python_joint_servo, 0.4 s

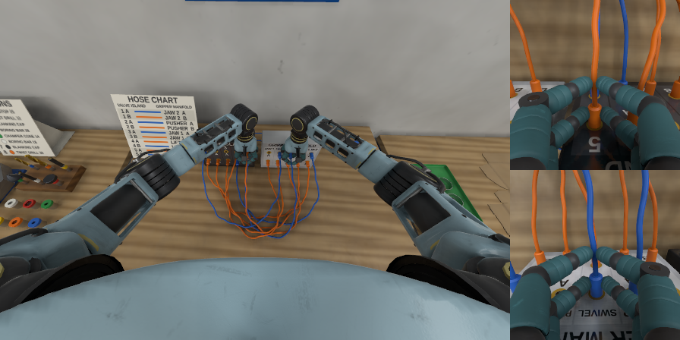R joints 51 27 -63 76 55 -87 -46, 518 -153 983, 2 0 -100, 5 100 0, 2, tips 19 -10 130, 19 9 130, -19 13 131, -19 -11 131. L joints 54 6 -63 60 48 -89 -46, 523 36 982, 0 0 -100, 3 100 0, 2, tips 19 8 130, 19 -10 130, -19 -12 131, -19 12 131. Torso joints 891. Base. Head 0 60. Camera 111 -1 1576, 51 0 -86, 0 -100 0
right.servo_j([0.889, 0.466, -1.097, 1.330, 0.954, -1.526, -0.798])
right.gripper.move(0.002)
right.move_thumb(0.019, -0.010, 0.130)
right.move_index(0.019, 0.009, 0.130)
right.move_middle(-0.019, 0.013, 0.131)
right.move_ring(-0.019, -0.011, 0.131)
left.servo_j([0.936, 0.097, -1.095, 1.041, 0.833, -1.549, -0.800])
left.gripper.move(0.002)
left.move_thumb(0.019, 0.008, 0.130)
left.move_index(0.019, -0.010, 0.130)
left.move_middle(-0.019, -0.012, 0.131)
left.move_ring(-0.019, 0.012, 0.131)
torso.move(0.891)
base.move(0.000, 0.000, 0.000)
head.move(0.002, 1.039)

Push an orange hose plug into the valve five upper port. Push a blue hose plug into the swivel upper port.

right.servo_j([0.886, 0.470, -1.096, 1.338, 0.947, -1.524, -0.790])
right.gripper.move(0.000)
right.move_thumb(0.019, 0.007, 0.121)
right.move_index(0.019, -0.016, 0.115)
right.move_middle(-0.019, -0.016, 0.115)
right.move_ring(-0.019, 0.017, 0.115)
left.servo_j([0.936, 0.098, -1.093, 1.039, 0.827, -1.544, -0.796])
left.gripper.move(0.000)
left.move_thumb(0.019, -0.005, 0.124)
left.move_index(0.019, 0.007, 0.121)
left.move_middle(-0.019, 0.009, 0.121)
left.move_ring(-0.019, -0.010, 0.120)
